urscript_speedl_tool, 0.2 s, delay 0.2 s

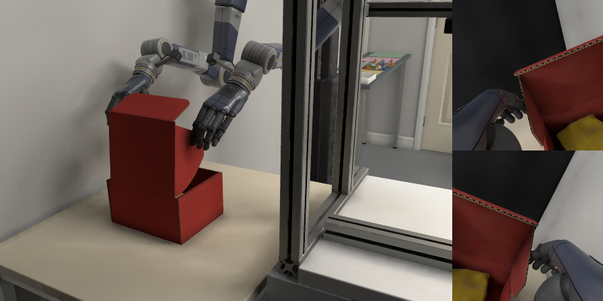R -238 328 1108, 8 94 -34, -64 -21 -74, 75, tips 15 2 124, 21 92 125, 4 92 125, -13 92 121, -27 92 108. L -56 329 992, -34 94 -6, 41 21 89, 76, tips 15 -1 124, 21 -93 125, 4 -92 125, -12 -92 122, -27 -90 109. Base. Camera 549, -1 34 94, 100 3 0

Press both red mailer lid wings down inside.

speedl(in_tool([0.013, -0.016, 0.010, 0.01, 0.05, -0.01]), a=5) # right
rq_move(57) # right
set_thumb([0.000, 0.000, 0.000]) # right
set_index([0.000, 0.000, 0.000]) # right
set_middle([0.000, 0.000, 0.000]) # right
set_ring([0.000, 0.000, 0.000]) # right
set_little([0.000, 0.000, 0.000]) # right
speedl(in_tool([0.014, 0.012, 0.008, -0.01, 0.08, 0.01]), a=5) # left
rq_move(55) # left
set_thumb([0.000, 0.000, 0.000]) # left
set_index([0.000, 0.000, 0.000]) # left
set_middle([0.000, 0.000, 0.000]) # left
set_ring([0.000, 0.000, 0.000]) # left
set_little([0.000, 0.000, 0.000]) # left
set_base([0.000, 0.000, 0.00])
